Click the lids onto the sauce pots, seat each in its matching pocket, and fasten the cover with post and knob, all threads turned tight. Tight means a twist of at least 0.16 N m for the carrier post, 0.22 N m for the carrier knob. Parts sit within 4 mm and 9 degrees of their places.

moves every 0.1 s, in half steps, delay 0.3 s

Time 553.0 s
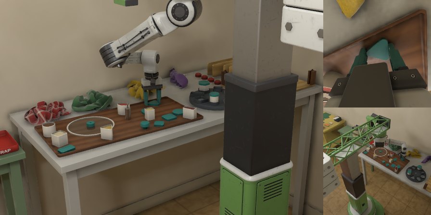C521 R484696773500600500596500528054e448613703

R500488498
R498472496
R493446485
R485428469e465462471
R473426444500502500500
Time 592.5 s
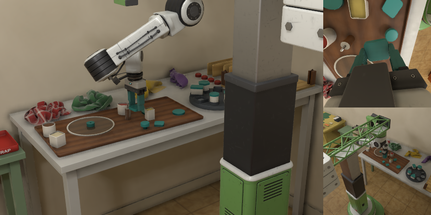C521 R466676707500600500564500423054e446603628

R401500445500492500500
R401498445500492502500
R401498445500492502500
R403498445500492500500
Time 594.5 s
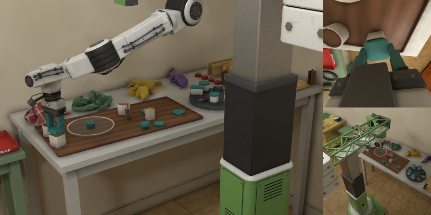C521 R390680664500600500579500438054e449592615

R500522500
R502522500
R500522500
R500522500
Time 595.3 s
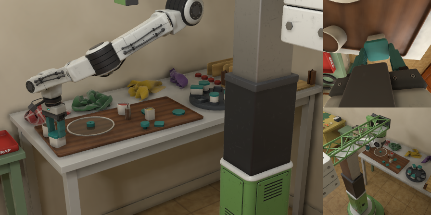C521 R390686664500600500578500437054e449595617

R502520500
R502508500
R500492500
R500480500
R500472500
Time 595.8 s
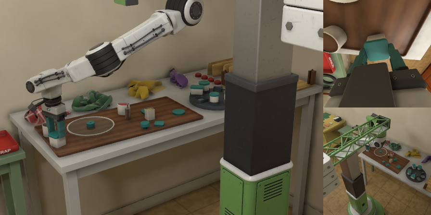C521 R390686664500600500578500437054e449595617

R500480500
hold
hold
R502498500
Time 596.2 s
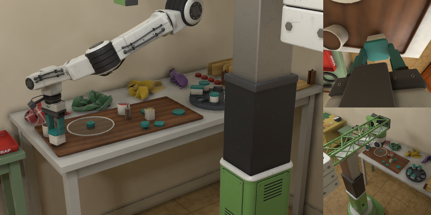C521 R390682665500600500578500437054e449593616

hold
hold
R504488502e498488496
R513476509e497480492
R534468525500502500500e503478486
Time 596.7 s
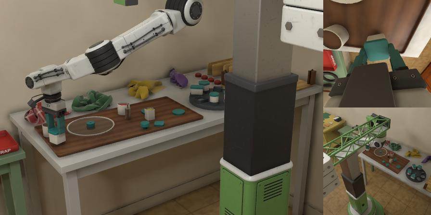C521 R390682665500600500578500437054e449593615

R558466541500504500500e507480483
R577472553500504500500e507484485
R588478558500504500500e503490492
R592486562500506498500e500496498
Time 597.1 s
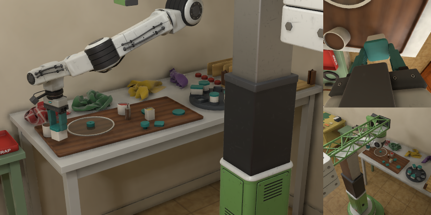C521 R393678667500600500578500437054e449590614

R592490564500506498500e495502507
R592494566500506498500e491506513
R592494564500506500500e488510519
R592494564500506500500e484514526
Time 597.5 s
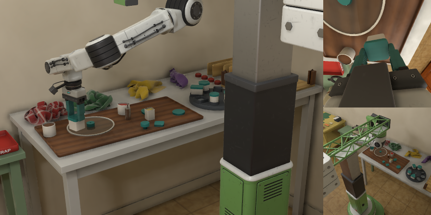C521 R411673679499600500575500434054e450587611

R592496564e481518534
R592496564500504498500
R592494564500506498500
R594494564502506500500
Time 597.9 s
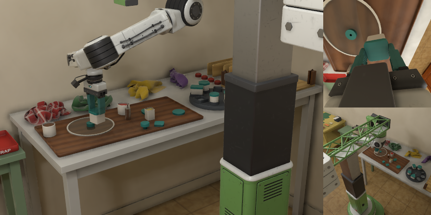C521 R430672692499600500573500431054e448589615

R592496564502506500500
R592496564500506500500
R592496564500506498500
R592494564500506498500
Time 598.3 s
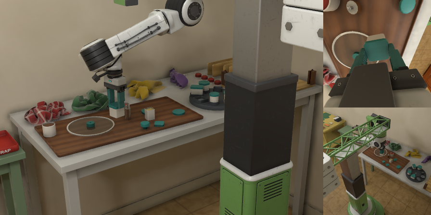C521 R450671706500600500570500429054e443594625

R592494564500506500500
R594494564500506500500
R592496564500504500500
R592496564502504500500
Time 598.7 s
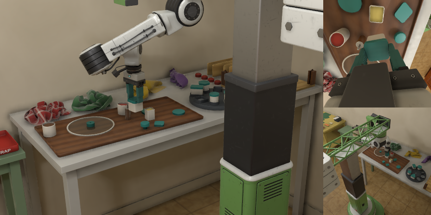C521 R467671718500600500567500426054e439603643

R592496564502506500500
R592494564500506500500
R592494564500506500500
R592496564500506500500
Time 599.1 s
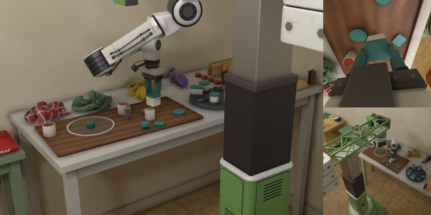C521 R489670733500600500564500423054e439612666

R592496564500506500500e539498623
R592496564e541488623
R592498564502506500500e554496610
R594502564502506498500e567506594
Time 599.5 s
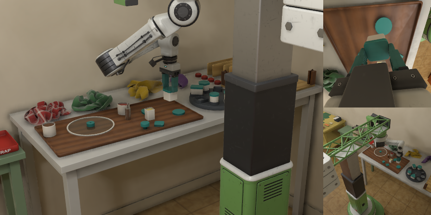C521 R508669746500600500561500421054e447619691

R592506562502506498500
R583516557502504500500
R571524550502504500500
R545526534
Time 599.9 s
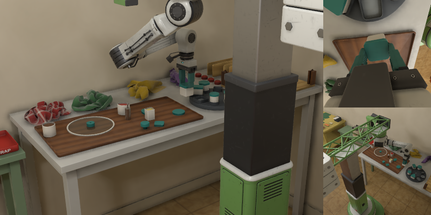C521 R528669760500600499558500418054e459618715

R522524518
R505514508
hold
hold
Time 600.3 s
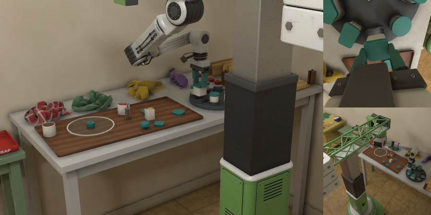C521 R543673770500600500555500417054e472619727

hold
R500508498
R502516500
R502522500
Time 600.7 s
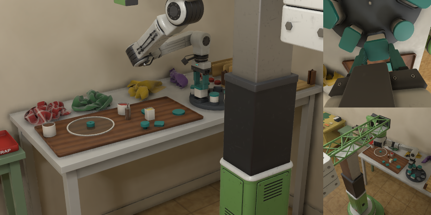C521 R543675771500600500555500417054e473620727

R500524500
R500522498
R500516500
R500508500
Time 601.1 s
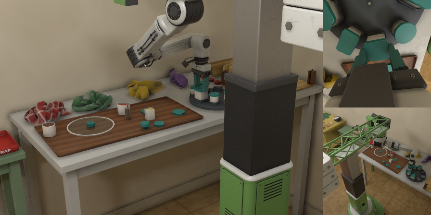C521 R544678771500600500556500417054e473621726

hold
hold
R500504500500500500510
R500504500500500500509
hold
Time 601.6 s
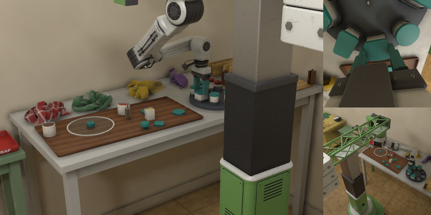C521 R544681771500600500555500417054e474622725

hold
hold
R500498500
hold
hold
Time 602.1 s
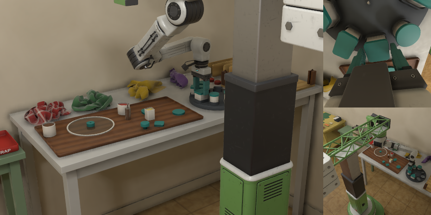C521 R544682771500600500555500417063e474623725

R498486498
R493474493500498500500
R475468472500488500500e472494484
R457472450500478500500e456502458
R441490429500470500500e447514428
R434508418498466500492
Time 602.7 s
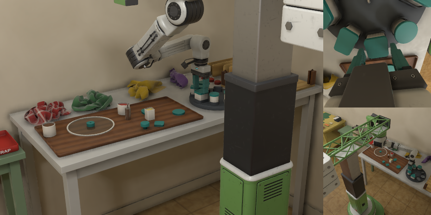C521 R542679769500600500557500418063e473622725

R430518414498464500500
R428520414498464500500
R428520412498464502500
R428520412500464502500
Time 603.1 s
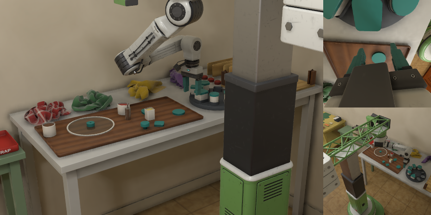C521 R530678755500600500574500432063e462624711

R428520412500464500500
R428522412498464500500
R428524414498464500500
R430526416498464500500
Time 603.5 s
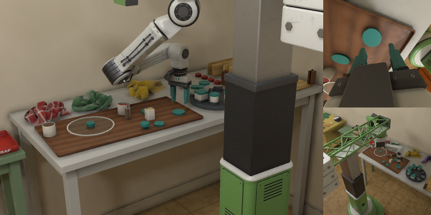C521 R515682736500600501589500454055e452626686

R435528422498466500500
R444530433500470500500
R460528453500480500500
R478524474498490500500
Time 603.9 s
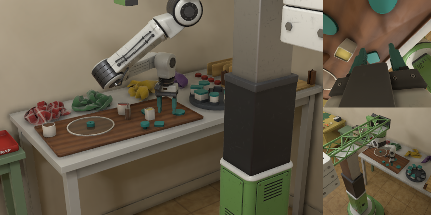C521 R501686720500600500597500476055e446621659

R491514491
hold
hold
hold
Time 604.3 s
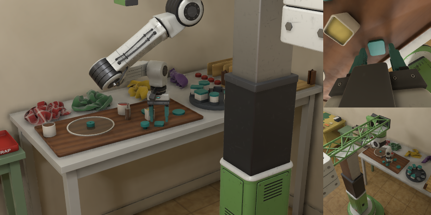C521 R492693710500600500600500491055e446616643

R502506500
R502514500
R500516500
R500514502502500500476
R500508502
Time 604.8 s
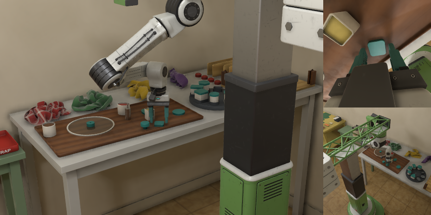C521 R492694710500600500600500491055e447616643

R500504500
hold
hold
hold
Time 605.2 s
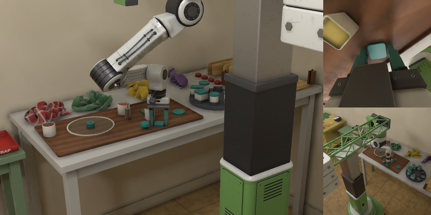C521 R492696710500600500600500491047e447617643

hold
R500490500
R500474500
R498450504500496500500
R495434510500490500500
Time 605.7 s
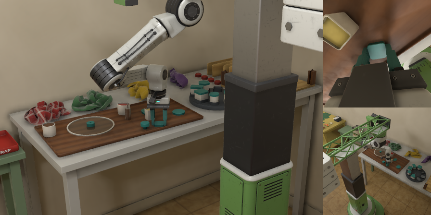C521 R492696710500600500600500491042e447617643

R489438517498482500500
R482454526498476500500
R479472536500470500500
R476486540500464500500
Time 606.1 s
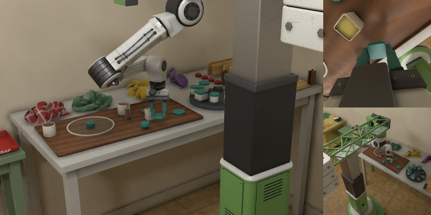C521 R492685711500600500600500496042e446614643

R476494540500462500500
R475494538500464502500
R477496536500468502500
R481500534502470500500
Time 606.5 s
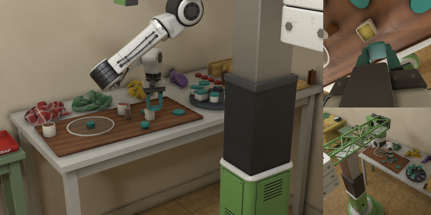C521 R487680719501600499598500520042e447617646

R486502523502478500500
R491504515500488500500
hold
R500502502500498500500
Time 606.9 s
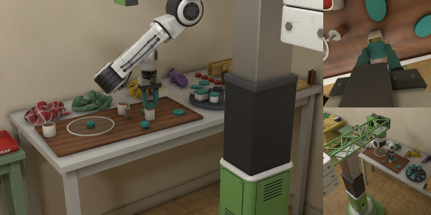C521 R482680726500600500591500542042e449622649

hold
hold
hold
R500508500
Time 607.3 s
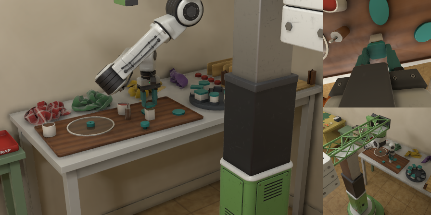C521 R482680727500600500589500545042e450623650

R500518500
R500524500
R500522500
R500522500
R500522500
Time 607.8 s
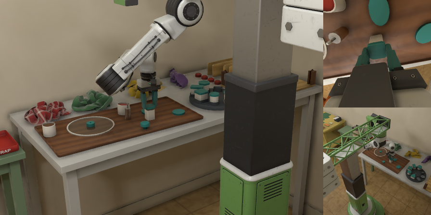C521 R482683727500600500589500545042e451624650

R500522500
R500528500
hold
hold
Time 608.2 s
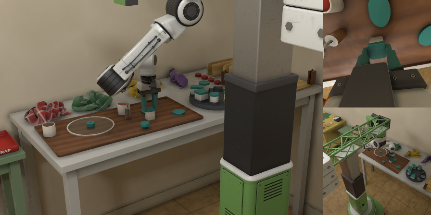C521 R482686727500600500589500545042e452625650

R500522500
R500512500
R500496500
R500482500
R500474498
R500476498
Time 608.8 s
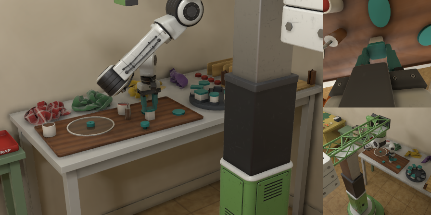C521 R482686727500600500589500545042e452625650

R500488500
hold
hold
R502486502
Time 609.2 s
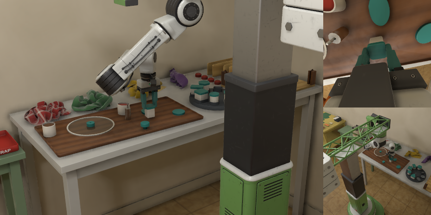C521 R481682727500600500589500545042e451624650

R507470505
R522452520500504500500
R539444537500508500500e480492572
R561450555500514500500e462470614
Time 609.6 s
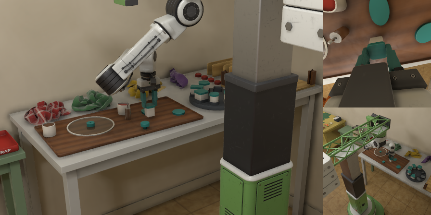C521 R482681727500600500589500545042e450624650

R572460568500516502500e464460640
R581472575500518500500e481460648
R583480577500518500500e507476640
R583488577502518500500e528494628
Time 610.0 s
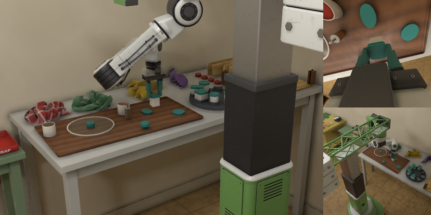C521 R489670735500600500592500540042e446621665

R583490577502518500500e543502617
R583492577502520500500e552500612
R583492577500520500500e558494607
R583494577500518500500e561490601
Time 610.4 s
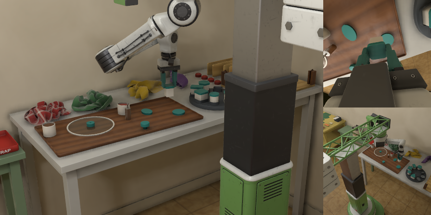C521 R507666751500600500596501528042e446616695

R583494577502518500500e565486595
R583494577502518498500e568482588
R583494577502518498500
R581494579502520500500
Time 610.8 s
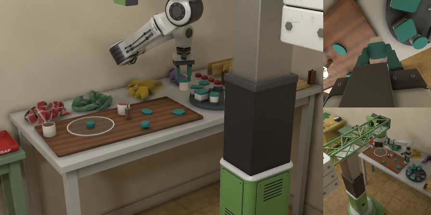C521 R524664767499600499599501514042e458615718

R581492579502520500500
R581492579502518500500e584466569
R581494579502518500500e588464562
R579502577502518500500e593468554
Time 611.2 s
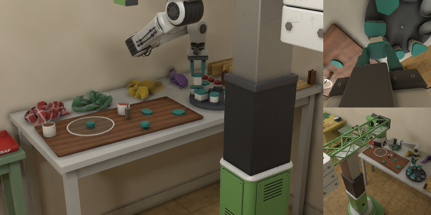C521 R540663781500600499600500503042e474610736

R573514572502518500500
R555540555502514500500
R533560537502508500500
R514558519502504500500
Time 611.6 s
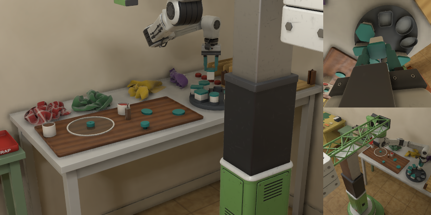C521 R560662799500600499599500487042e494604750

R501540508
R496522502
hold
hold
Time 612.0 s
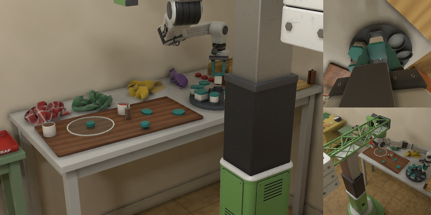C521 R569672807500600500598500480042e508604753

hold
hold
R500506500
R500514500
R500522498
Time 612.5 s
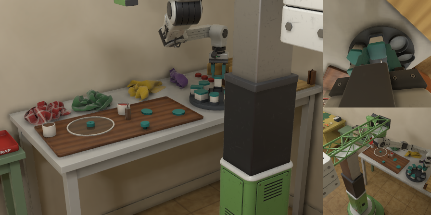C521 R568675808500600500598500480042e508605752

R500524498
R500522500
R500518500
hold
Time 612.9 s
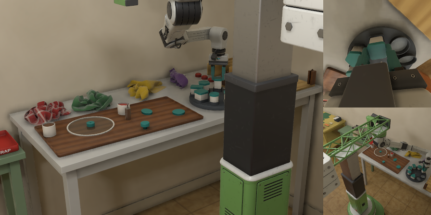C521 R568679808500600500598500480042e509607752

hold
R500500500
hold
hold
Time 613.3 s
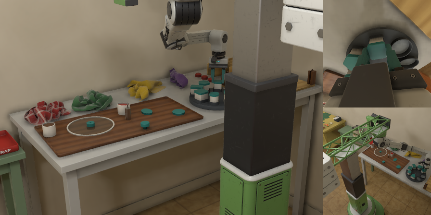C521 R568682808500600500598500480042e510608751

R500502500500500500510
R500502500500500500509
hold
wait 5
R500484500
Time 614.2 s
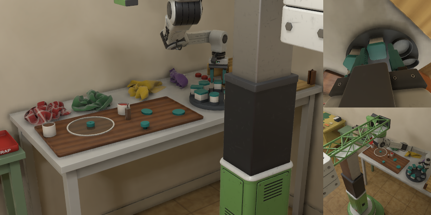C521 R568682808500600500598500480051e510608751

R498470498
R485456489500496500500
R466452475500492500500
R438468457500486500500
R419492443498480500509
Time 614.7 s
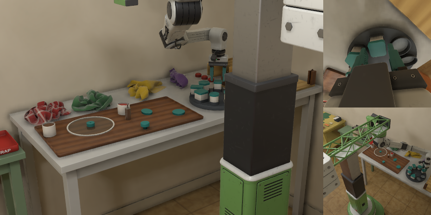C521 R568678807500600500598500480051e509607751

R408506436498478500500e403532445
R404508434500476500500e404528438
R404508434500476500500
R404508434498476500500
